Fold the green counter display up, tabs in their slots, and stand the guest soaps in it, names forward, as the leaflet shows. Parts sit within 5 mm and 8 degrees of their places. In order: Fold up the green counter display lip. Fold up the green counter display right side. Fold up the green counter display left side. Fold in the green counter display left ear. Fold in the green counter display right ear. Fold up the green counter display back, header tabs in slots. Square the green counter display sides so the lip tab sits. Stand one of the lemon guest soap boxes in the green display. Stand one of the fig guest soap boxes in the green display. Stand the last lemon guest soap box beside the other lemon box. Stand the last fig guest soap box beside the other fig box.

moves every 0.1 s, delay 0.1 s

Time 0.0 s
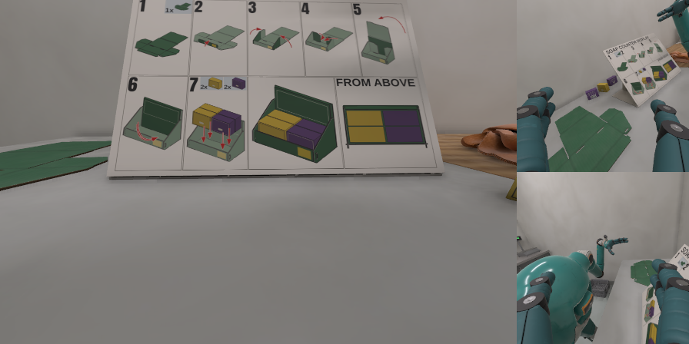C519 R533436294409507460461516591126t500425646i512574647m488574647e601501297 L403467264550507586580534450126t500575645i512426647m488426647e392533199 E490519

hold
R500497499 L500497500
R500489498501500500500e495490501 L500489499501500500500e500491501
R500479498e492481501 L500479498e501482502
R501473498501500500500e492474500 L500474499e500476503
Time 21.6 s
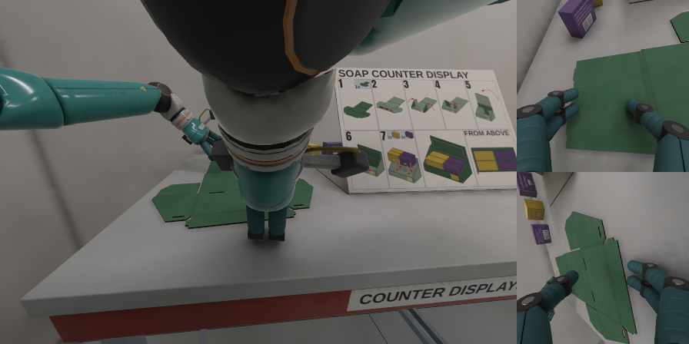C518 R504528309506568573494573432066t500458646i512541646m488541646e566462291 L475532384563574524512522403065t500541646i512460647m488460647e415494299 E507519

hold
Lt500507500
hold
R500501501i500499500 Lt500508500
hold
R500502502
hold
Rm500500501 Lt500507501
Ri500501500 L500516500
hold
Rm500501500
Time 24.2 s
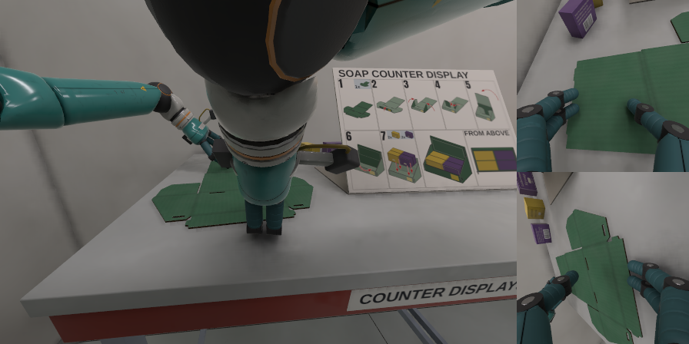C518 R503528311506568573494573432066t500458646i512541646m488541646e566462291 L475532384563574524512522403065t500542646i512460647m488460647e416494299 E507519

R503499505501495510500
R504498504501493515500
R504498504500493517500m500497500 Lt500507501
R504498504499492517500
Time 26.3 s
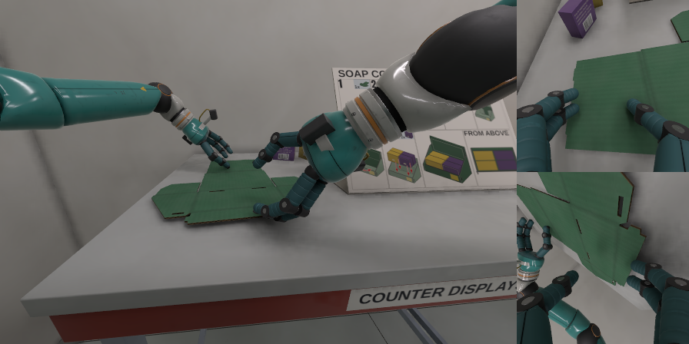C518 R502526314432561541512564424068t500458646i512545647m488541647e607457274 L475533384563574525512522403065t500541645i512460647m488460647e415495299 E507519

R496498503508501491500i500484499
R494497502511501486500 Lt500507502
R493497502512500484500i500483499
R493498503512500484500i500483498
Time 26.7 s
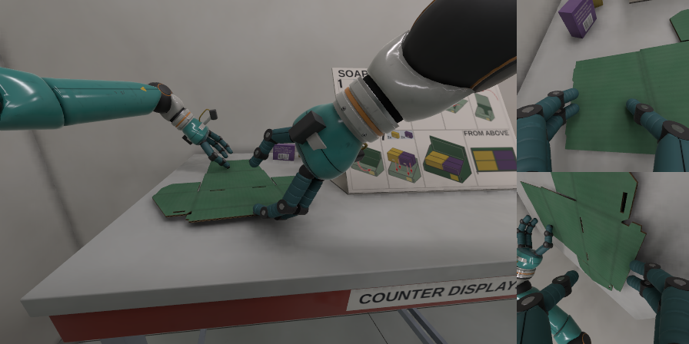C518 R501525313443566548523569432067t500458646i512543647m488541647e601453278 L474532384563574525512522403063t500540646i512460647m488460647e415495299 E507519

R493498503512500485500 Lt500508501
R493499503513500485500i500483498
R493499503513500484500 Lt500509500
R493500504513500484500
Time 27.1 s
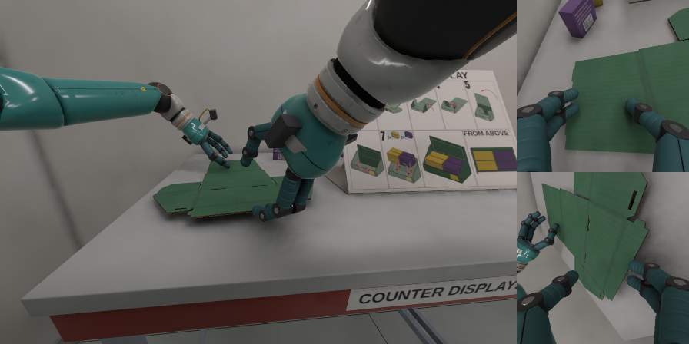C518 R499524312456569557537572442066t500458646i512542646m488541647e593450282 L474532384563574525512522403063t500540646i512460647m488460647e415495299 E507519

R494500504513500485500i500484499 Lt500510500
R494501503513500485500i500484499
R494501503513500484500 Lt500511501
R494502504513501484500 L500516499
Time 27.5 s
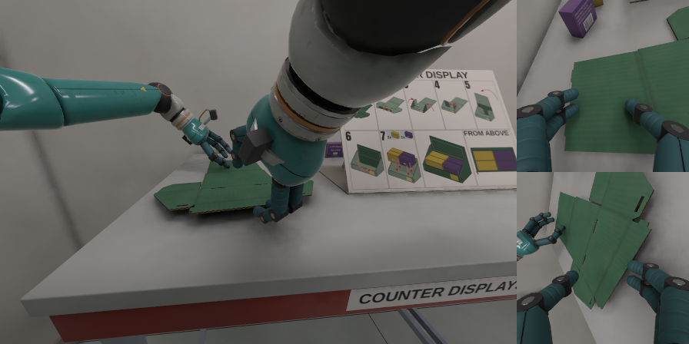C518 R497524311472567568553570453065t500458646i512540646m488541647e579447287 L474533384563574525512522403062t500539645i512460647m488460647e415495299 E507519

R494502505512502485500 Lt500512501
R494502506511504485500
R495503507511507486500i500486500 Lt500513501
R495503507509510488500i500487500 Lt500514501
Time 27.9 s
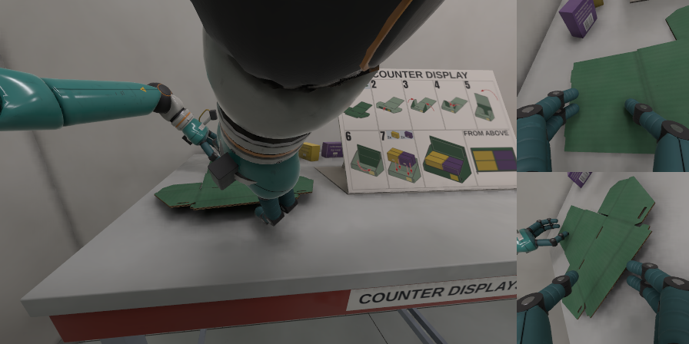C518 R496525310490561578566563459065t500458646i512539646m488541647e561447290 L474533384563574525512523403062t500539645i512460647m488460647e415495299 E507519

R496502508507513491500
R497501508505516494500i500488500
R499501508503517497500 L501517499t500515501
R500500508502518499500i500490500 Lt500515500
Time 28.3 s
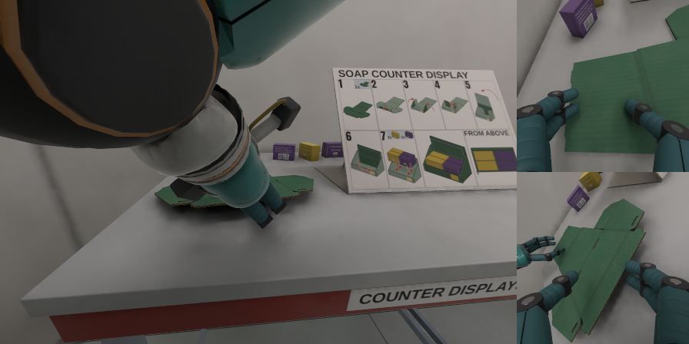C518 R495525311515555582564558449064t500458646i512537647m488541647e545451290 L474533384563574525512523403062t500539645i512460647m488460647e415495299 E507519

R500500508501518500500i500492500 Lt500515500
R501501507501518500500 Lt500516500
R501501507501518500500i500495499
R501501505501514500500i500496499
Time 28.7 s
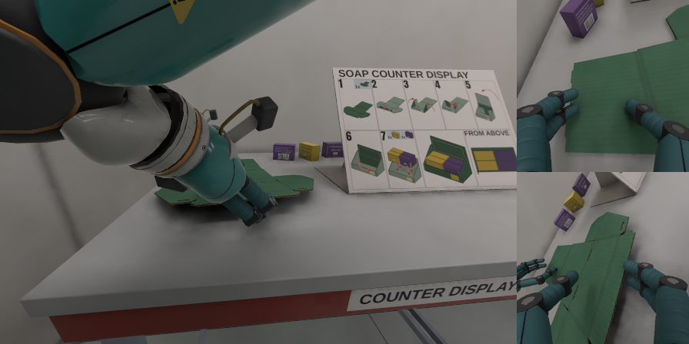C518 R496526313536555575548558434063t500458646i512535647m488541647e539456289 L475533385563574525512523403063t500540645i512460647m488460647e416495299 E507519

R501501503501507500500i500498499
Ri500500499
Ri500501500 Lt500516501
Ri500502500
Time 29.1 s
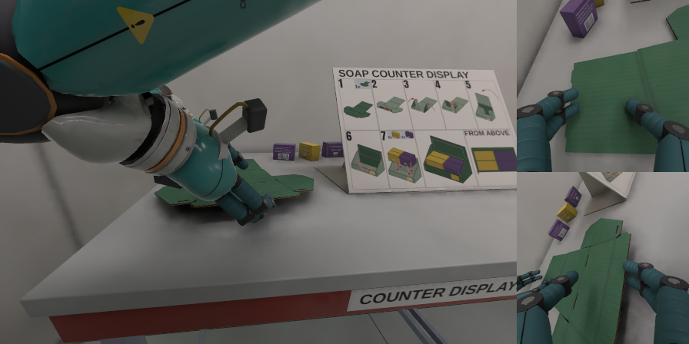C518 R497526314544554572541559430063t500458646i512535646m488541647e536459289 L475533385563574525512522403063t500540645i512460647m488460647e416495299 E507519

Ri500503500
Ri500503500
Ri500504500
R500500503500503501500e498496499
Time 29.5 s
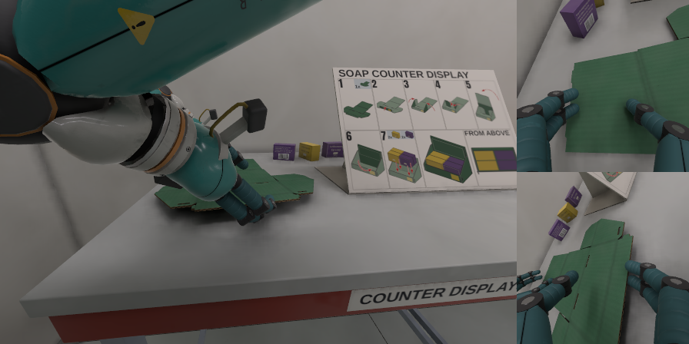C518 R497526314543554572542559431065t500458646i512538646m488541647e536459289 L474533385563574525512522403064t500540645i512460647m488460647e416494299 E507519

R501499507500507502500e497495499
R504497508500508507500e506495501
R506496505501506515500i500501500m500499499
R508496504502504521500
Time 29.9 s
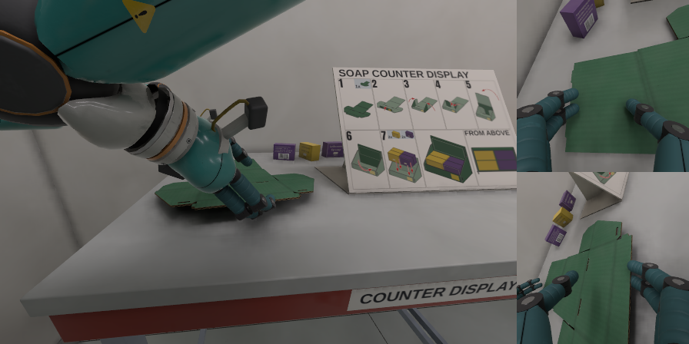C518 R498525315545557568531562428067t500458646i512541646m488542647e536457289 L475533385563573525513522403064t500540645i512460647m488460647e416495299 E507519

R509498503502502523500
R509498502503500523500
R508498502503498523500m500496500
R507499503502495522500i500500501
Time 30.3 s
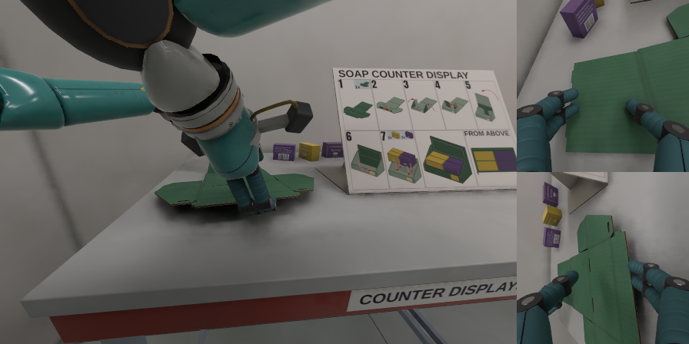C518 R501523316526567570507571430068t500458646i512542646m488544646e552456291 L474533385563573525513523403064t500540645i512460647m488460647e416495299 E507519

R504500504502492519500i500499501m500496500
R501500503501488513500m500499500
R497499503500484507500i500499500m500499500
R494498503499481503500e528493495
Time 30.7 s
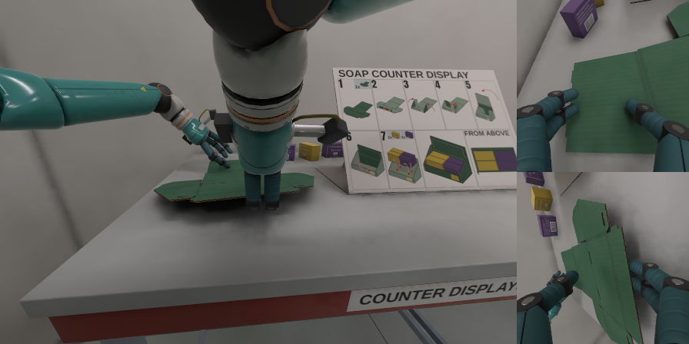C518 R501523317500568573499573432066t500458646i512541647m488541646e569457290 L474533385563574525512522403064t500540645i512460647m488460647e416495299 E507519

R493498503499479502500e525491493
R494498502500478501500e526492492
R495498501500477500500e525493491
R495499500500477499500e524493491
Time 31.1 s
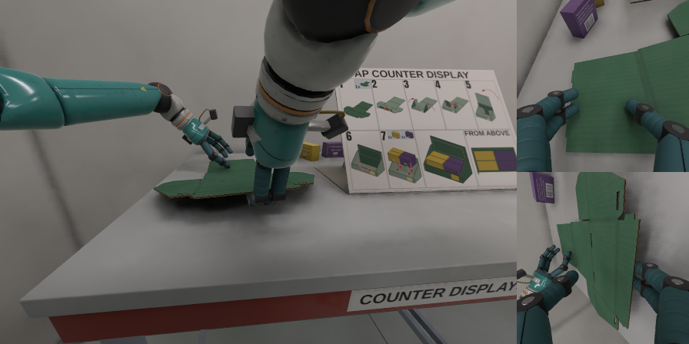C518 R498521318473568568522573435066t500458646i512541647m488541646e583453287 L474532385563573525512522403064t500540645i512460647m488460647e416494299 E507519

R494498500501476499500e522491490 L500516498
R495498501501481499500m500501500e516492492
R498499501500491499500e507497496
L501517497
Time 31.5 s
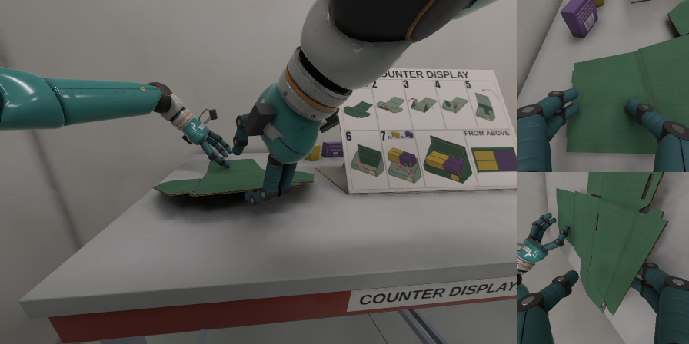C518 R496521317458568560539573444066t500458646i512541647m488541646e588450284 L474533385563574525512523403064t500541645i512460647m488460647e416494299 E507519

hold
hold
R499488507499498501500
R498474513499495501500e504477492
R497464516e503469490
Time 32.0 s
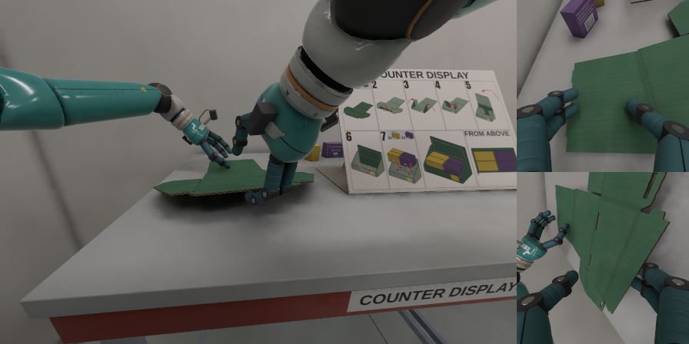C518 R495519318457569559540573444066t500458646i512542647m488541646e590449283 L474533385563573525513522403064t500541645i512460647m488460647e416495299 E507519

R497462516e499469490
R496461518i500498499e497470490
R495464520e495474492
R495466524500500501500e494478492
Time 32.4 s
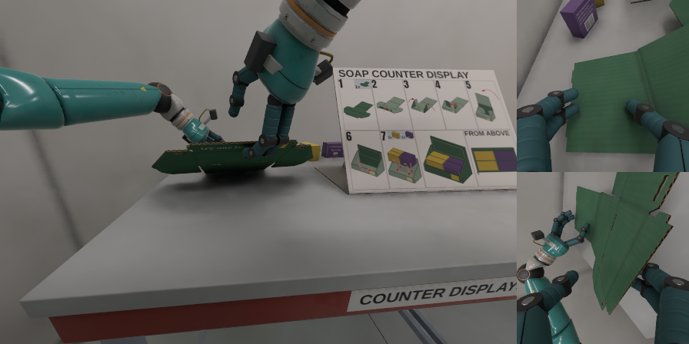C518 R494503324455569557542573446067t500458646i512542647m488541646e590436279 L474533385563574525512523403064t500541645i512460647m488460647e416494299 E507519

R494468526e492481494
R494470529501500500500e490486497 Lt500515500
R493472531i500497500e487490500
R493473534e487492501
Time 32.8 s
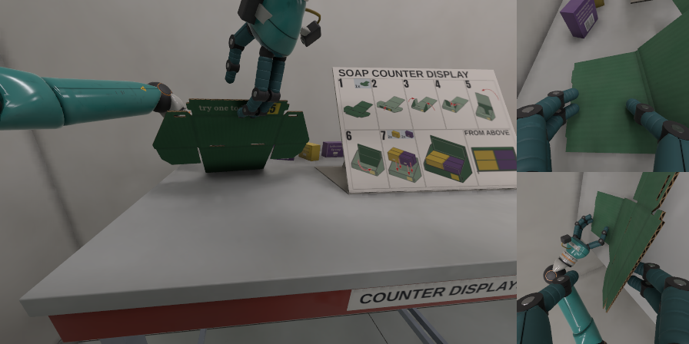C518 R491488336455568558542573446067t500458646i512542646m488541646e585427277 L474532385563574525513522403064t500541645i512460647m488460647e416494299 E507519

R493476535e485497504
R492480536e483502507 L500516497
R492483535
R495490523i500497501 L500516498
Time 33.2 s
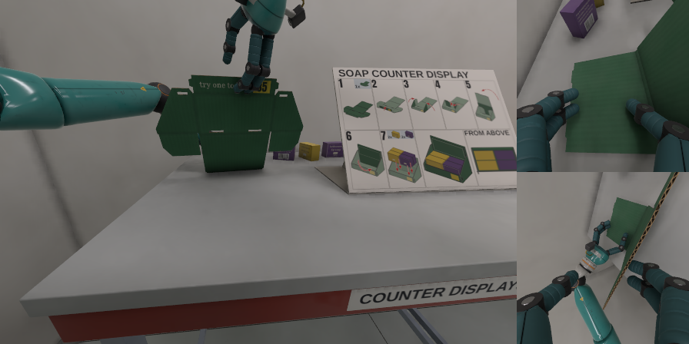C518 R489479349455569557542573445066t500458646i512541646m488541646e579426278 L474532385563574525513522403064t500540645i512460647m488460647e415494299 E507519

R499498509
hold
hold
Lt500514501
